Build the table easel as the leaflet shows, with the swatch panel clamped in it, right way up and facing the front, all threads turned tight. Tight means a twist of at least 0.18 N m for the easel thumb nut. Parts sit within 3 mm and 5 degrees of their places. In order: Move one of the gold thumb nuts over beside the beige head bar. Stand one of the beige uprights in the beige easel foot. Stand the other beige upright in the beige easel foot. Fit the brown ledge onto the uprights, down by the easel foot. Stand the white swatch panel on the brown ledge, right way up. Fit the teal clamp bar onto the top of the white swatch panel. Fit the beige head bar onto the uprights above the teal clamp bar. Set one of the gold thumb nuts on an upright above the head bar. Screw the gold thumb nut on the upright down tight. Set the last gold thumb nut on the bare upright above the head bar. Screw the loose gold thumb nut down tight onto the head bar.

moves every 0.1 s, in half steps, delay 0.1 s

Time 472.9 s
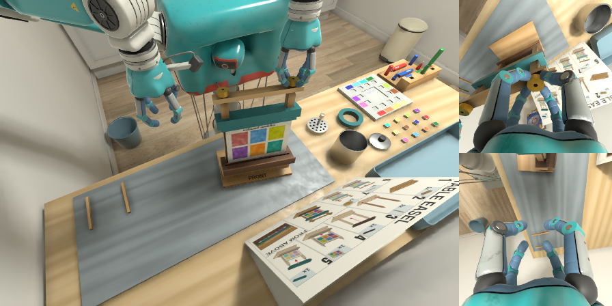C556 R464584336500600500446500416040t500473623i527500623m500527623r473500623e399536368 L538581356503598481590505543025t500519623i519500623m500480623r480500623e572514428

L500500500503608480500t500479487i471500480m500532479r532500479
L499498503503610478500t500484490i477500485m500526484r526500484e526518484
L499498503503610478500t500485491m500525485r525500485
L500498500504610477500i478500486
L500498500505610479500
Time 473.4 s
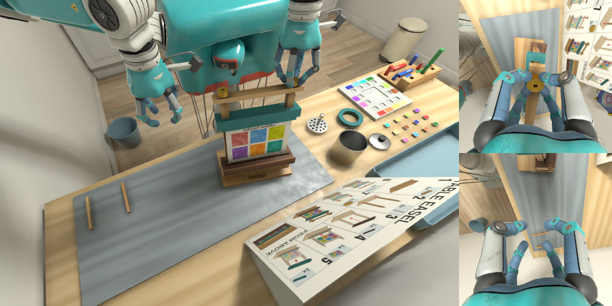C556 R464584336500600500446500416040t500473623i527500623m500527623r473500623e399536368 L538582356504598481583487446021t500516622i517500622m500482622r482500622e581519423

L499498503503610480500
L499498503503610480500e519518487
L501498502503610478500
L499498503503610478500t500483490i476500485m500526484r527500483
L501498502504610477500t500485492i478500487m500525486r525500485
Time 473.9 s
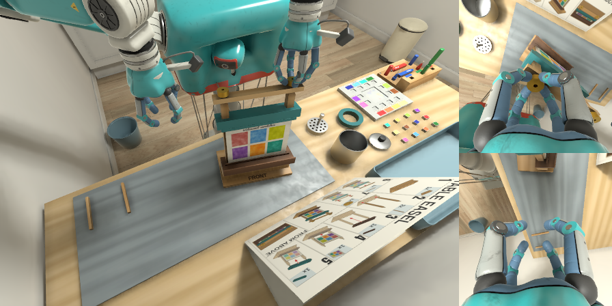C556 R463584336500600500446500416040t500473623i527500623m500527623r473500623e399536368 L538582356503598481494481402021t500516622i517500622m500482622r482500622e587525418

L501498502504610477500
L501498502503610478500t500483490i476500485m500526484r527500483e512518487
L501498502503610480500t500481488i473500482m500529481r529500480
L501498504503608478500t500483490i476500485m500526484r526500483
L501496502503608478500t500481488i473500482m500529481r529500480
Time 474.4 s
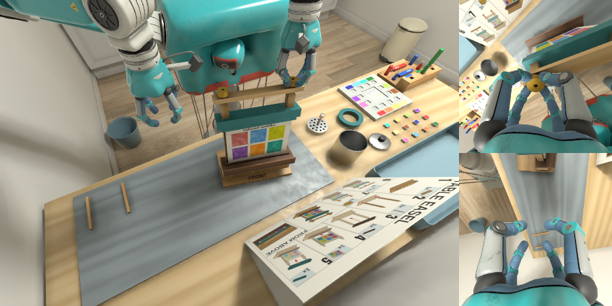C556 R463584336500600500446500416040t500473623i527500623m500527623r473500623e399536368 L538582356503598481411494455021t500516622i517500622m500482622r482500622e590531414

L503496501504610477500t500479486i470500479m500532478r532500477e507518491
L503496501504610477500t500478485i469500477m500533476r533500475
L501496504503610478500r533500476
L501496502503610480500t500480488i472500480m500530479r530500479
L501496502503610480500t500485492i478500487m500524486r524500486
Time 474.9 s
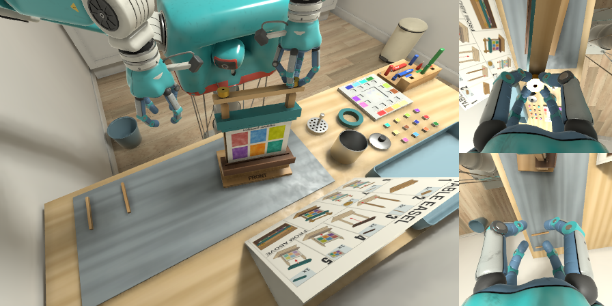C556 R463584336500600500446500416040t500473623i527500623m500527623r473500623e399536368 L538582356504598481411512544020t500516621i517500622m500482622r483500622e593537411

L499496503503602480500e504512492
L499496503502564487500
L499496503501524496500
Lt500483491i476500485m500526484r526500484
Lt500481489i473500482m500529481r529500481
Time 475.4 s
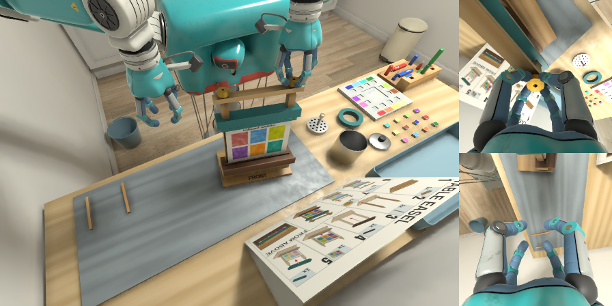C556 R464584336500600500446500416040t500473623i527500623m500527623r473500623e399536368 L538582356503598481472519594021t500516622i517500622m500482622r482500622e594540409

L501496502499506498500t500478485i469500477m500533476r533500475
L501496502501538491500
L499496503503572484500r533500476
L498496501502588482500t500481488i472500480m500530479r530500479
L499496503502592482500t500480487i470500479m500532477r531500477
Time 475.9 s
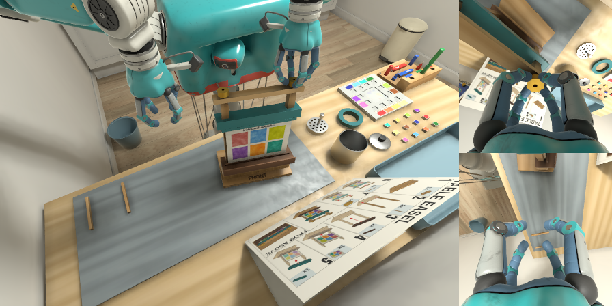C556 R464584336500600500446500416040t500473623i527500623m500527623r473500623e399536368 L538582356504598481499519598020t500516621i517500622m500482622r483500622e594541408

L499496503504592482500t500478486i469500478m500533476r533500476e502510495
L499496503504586482500
L499496503502556489500
hold
hold
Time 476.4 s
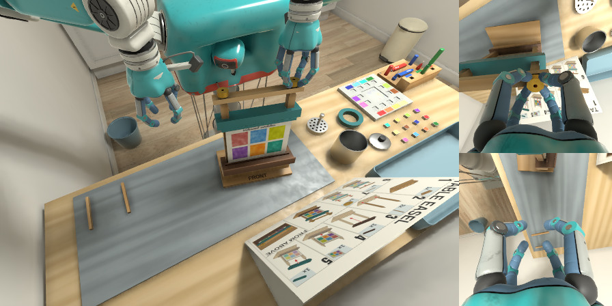C556 R464584336500600500446500416040t500473623i527500623m500527623r473500623e399536368 L538582356504598481567511573020t500516621i517500622m500482622r483500622e594544406

hold
L499494503500500500500t500488494i483500491m500519490r519500490
L499494503500496500500t500499500i499500500m500501500r501500500
L499494503499488503500t500502500i501500500m500499500r499500500
L499494503498474505500t500503500i502500500m500498500r498500500
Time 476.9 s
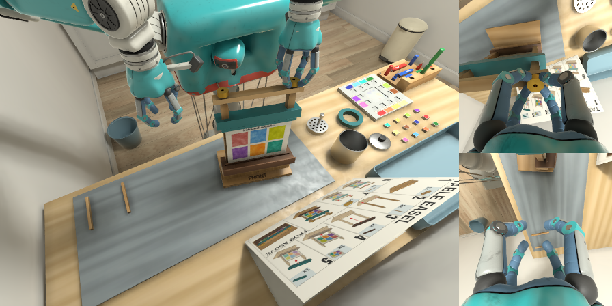C556 R464584336500600500446500416040t500473623i527500623m500527623r473500623e399536368 L538582356504598481566512574023t500517622i518500622m500480623r481500623e594544406

L499494504498442511500t500503499i503500499m500497499r497500499
L499494503498412518500t500503499i503500499
L501496502497398520500t500502500i503500500m500497500r497500500e498482511
L501498502497394520500t500503501i503500501r497500501
L499498503495394521500t500503501i503500501m500498501r497500501
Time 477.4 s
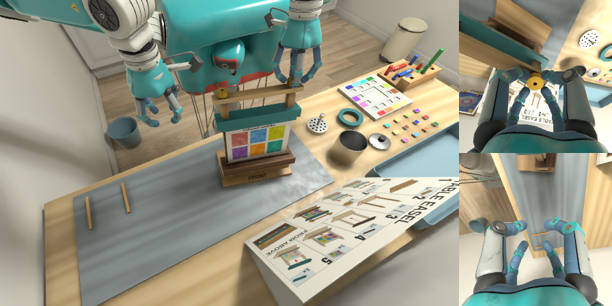C556 R464584336500600500446500416040t500473623i527500623m500527623r473500623e399536368 L538581356504598481501519598031t500521622i522500622m500477622r478500622e594541408

L499498503495394521500t500503501i503500501
L499498503496392523500e496480512
L501498502497392522500m500499500
L501496502497394520500
L499496503497394520500
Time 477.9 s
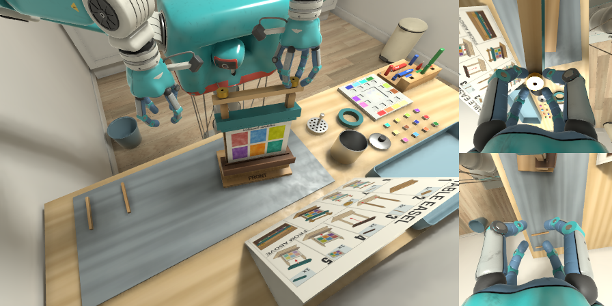C556 R464584336500600500446500416040t500473623i527500623m500527623r473500623e399536368 L538581356503598481416513552035t500524623i525500623m500475623r475500623e593537411

L498498501495394521500
L499498503495392521500e492478513
L499498503495392521500
L499496503497400520500
L501498502498438513500
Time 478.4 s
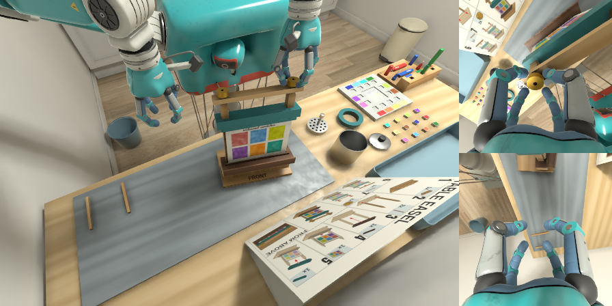C556 R464584336500600500446500416040t500473623i527500623m500527623r473500623e399536368 L538581356504598481410495457036t500524623i525500623m500475623r475500623e591532414

hold
hold
L498496501500500500500
hold
hold
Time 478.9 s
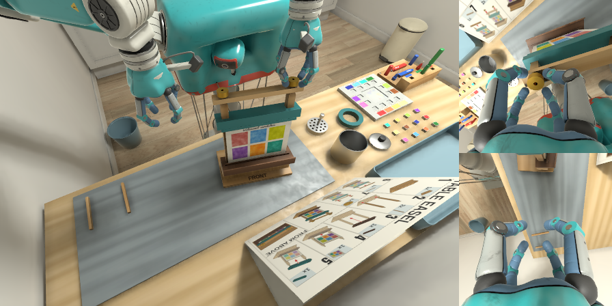C556 R464584336500600500446500416040t500473623i527500623m500527623r473500623e399536368 L538581356503598481420492441036t500524623i525500623m500475623r475500623e590531415

Lt500497500i496500500m500504500r504500500
Lt500490500i490500500m500510500r505500500
L501500502r505500500
Lt500496500i495500500m500505500r505500500
L501500502t500502500i500500499m500500499r505500500
L500502500499502498500t500500499i498500499m500502499
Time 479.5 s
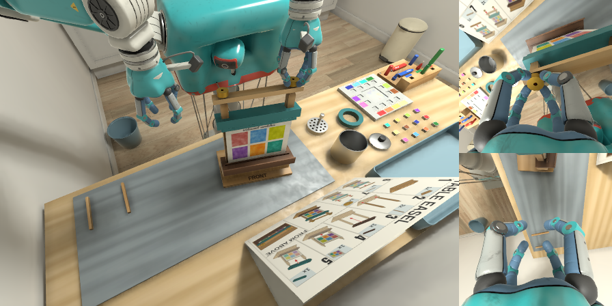C556 R464584336500600500446500416040t500473623i527500623m500527623r473500623e399536368 L538581356503598481419491441024t500519624i519500624m500481624r480500624e590531415

Lt500488495i484500493m500516493r513500494
L501500502499508498500t500478489i472500484m500527485r525500485
L501500502502532495500t500479489i472500483m500527484r526500483
L501498502503552490500t500478487i470500481m500529481r528500481e503506497
L499498503501540491500t500477486i469500479m500531479r529500479
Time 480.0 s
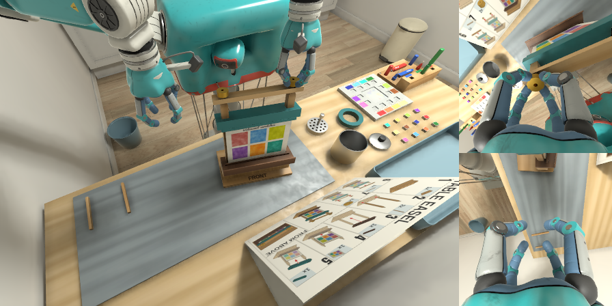C556 R463584336500600500446500416040t500473623i527500623m500527623r473500623e399536368 L538582356503598481411494455020t500517623i516500623m500483623r483500623e591532414

L499498503t500476485i468500477m500532477r531500478
Lm500532478
Li469500478m500531478r530500479
L499498503500506500500t500477486m500531479
L499496503501522496500
L501496502502536493500i469500479r529500480
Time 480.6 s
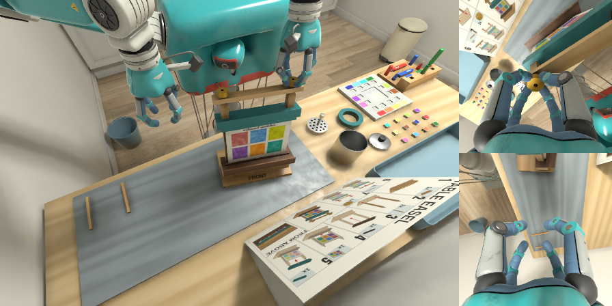C556 R464584336500600500446500416040t500473623i527500623m500527623r473500623e399536368 L538582356503598481406497467019t500516623i516500622m500484622r483500622e591532414

L501498502502528495500
hold
Lt500478486i470501479m501530479
hold
Lt500483490i476500486m500524486r523500486
L499496503499502498500t500494497i491500496m500509496r508500496
L499496503500500500500t500501500i501500500m500499500r499500500
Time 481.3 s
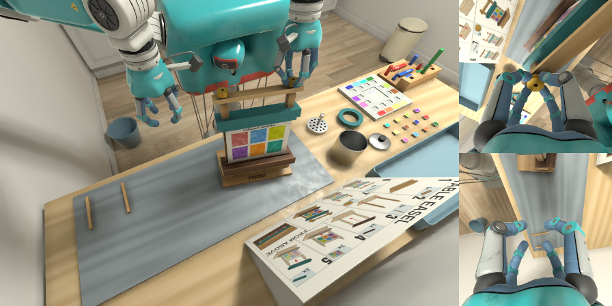C556 R464584336500600500446500416040t500473623i527500623m500527623r473500623e399536368 L538582356503598482402500482019t500517623i516500622m500484622r483500622e591533413

L499494503498496501500t500502500i502500500m500498500r498500500
L499494503499492503500t500503500i503500500m500497500r497500500
L499494503499488503500t500504500i503500500m500497500r497500500
L499494503499484503500t500507500i508500500m500492500r492500500
L501496502501488502500r494500500
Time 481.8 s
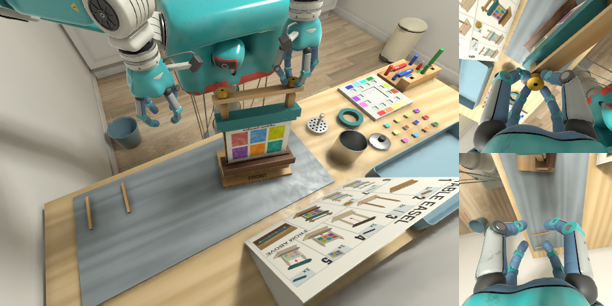C556 R464584336500600500446500416040t500473623i527500623m500527623r473500623e399536368 L538581356503598481403499476027t500521623i520500623m500480623r480500623e591532414

Lr495500500
Lt500502500
hold
Lt500496500i496500500m500504500r504500500
Lt500488500i488500500m500512500r511500500
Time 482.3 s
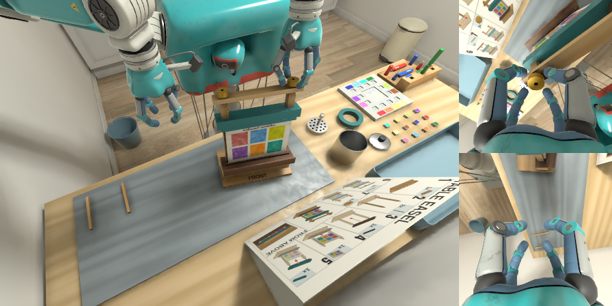C556 R464584336500600500446500416040t500473623i527500623m500527623r473500623e399536368 L538581356503598482404498471040t500527623i527500623m500473623r473500623e591532414

Lr511500500
L499498503t500496498i494500498m500506498r505500498
L499500503t500490494i485500492m500515492r515500492
Lt500482489i475500484m500525484r525500484
L500500500t500477486i469500478m500531478r531500479
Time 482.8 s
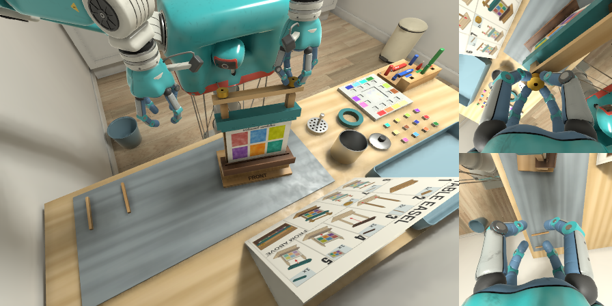C556 R464584336500600500446500416040t500473623i527500623m500527623r473500623e399536368 L538582356503598482404498471021t500518622i517500622m500483622r482500622e591532414

L499500503500502500500t500477486i469500478r531500479
L499498503m500530478
Li469500478r530500479
L501498502499508498500
L501498502499536492500
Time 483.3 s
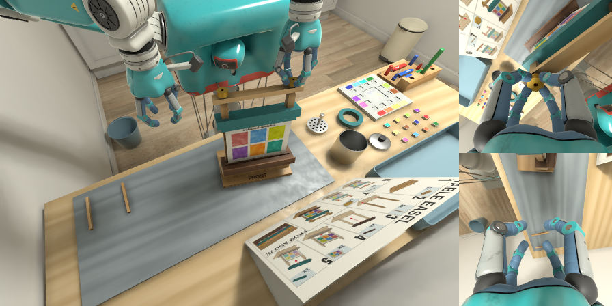C556 R464584336500600500446500416040t500473623i527500623m500527623r473500623e399536368 L538582356503598482404498473019t500517622i516500622m500484621r483500621e591532413

L501498502502566487500
L499498503503580484500
L499498503503578484500e502510493
L499498503502550489500
L499498503501522496500
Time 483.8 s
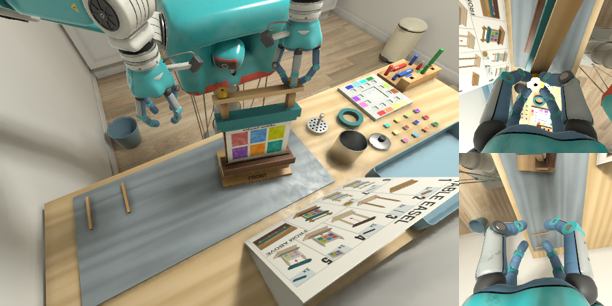C556 R464584336500600500446500416040t500473623i527500623m500527623r473500623e399536368 L538582356503598481405509529020t500517622i517500622m500483621r483500621e592535412

hold
hold
Lt500483490i475500484m500524485r524500485
L499496503500502500500t500494497i491500496m500509496r509500496
L499494503500498500500t500501500i501500500m500499500r499500500
L499494503500494500500t500502500i502500500m500498500r498500500
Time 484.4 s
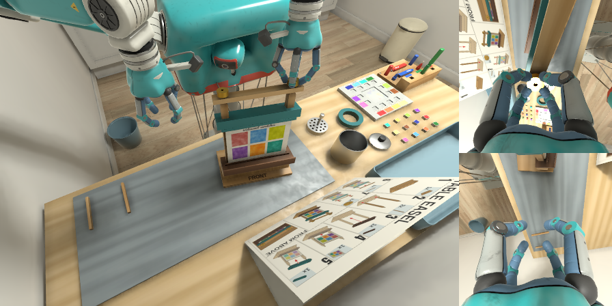C556 R464584336500600500446500416040t500473623i527500623m500527623r473500623e399536368 L538582356503598481405509531021t500517622i517500622m500483622r483500621e592535412

L499494503501488502500t500503500i503500500m500497500r497500500
L501494502499484503500t500504500i503500500m500497500r497500500
L501496502499490503500t500506500i507500500m500494500r494500500
Lt500506501m500494501r494500501
Li505500501m500495501r495500501
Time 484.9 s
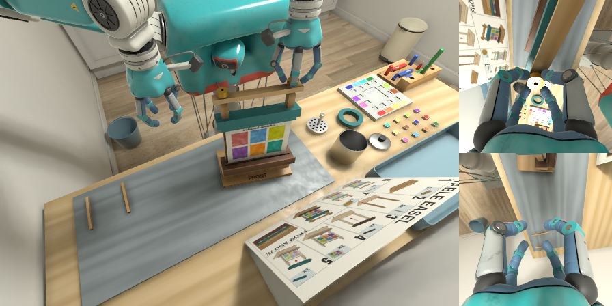C556 R464584336500600500446500416040t500473623i527500623m500527623r473500623e399536368 L538581356504598481403508521031t500523622i522500622m500478622r478500622e592534412

hold
L499496503
L499486504m500499500
L498474507
L500456511
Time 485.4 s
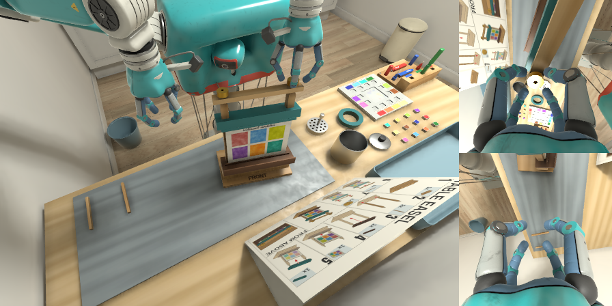C556 R464584336500600500446500416040t500473623i527500623m500527623r473500623e399536368 L538580357503598481403507521039t500527623i527500623m500474623r474500623e592534412

L504442522
L517446551
L533458579
L544466597
L543474595e557482569
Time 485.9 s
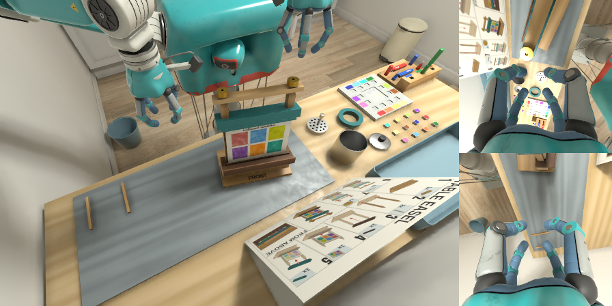C556 R464584336500600500446500416040t500473623i527500623m500527623r473500623e399536368 L543568369503598481403507522040t500527623i527500623m500473623r474500623e597529420

L534482575
L521486552
L510492526
L503496508
hold
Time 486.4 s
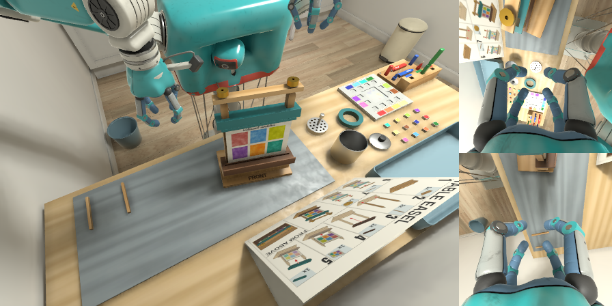C556 R464584336500600500446500416040t500473623i527500623m500527623r473500623e399536368 L549564384503598481403507521040t500527623i527500623m500473623r474500623e607527433

hold
hold
hold
hold
hold
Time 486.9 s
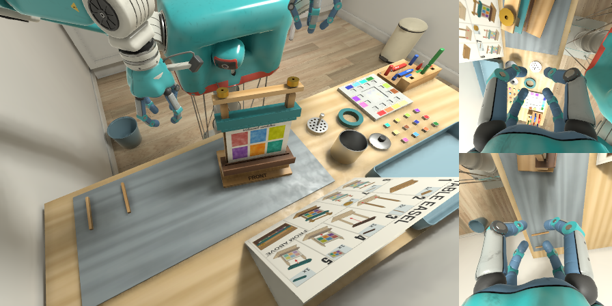C556 R464584336500600500446500416040t500473623i527500623m500527623r473500623e399536368 L549564384503598481403507521040t500527623i527500623m500473623r474500623e607527433

hold
hold
hold
hold
hold
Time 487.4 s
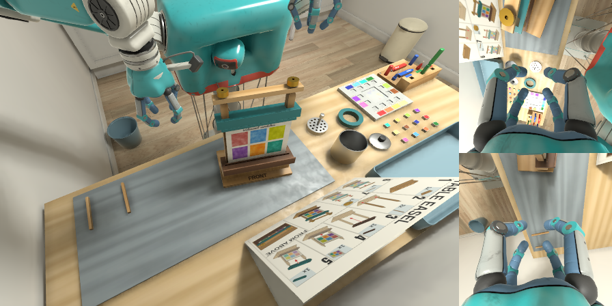C556 R464584336500600500446500416040t500473623i527500623m500527623r473500623e399536368 L549564384503598481403507521040t500527623i527500623m500473623r474500623e607527433

done
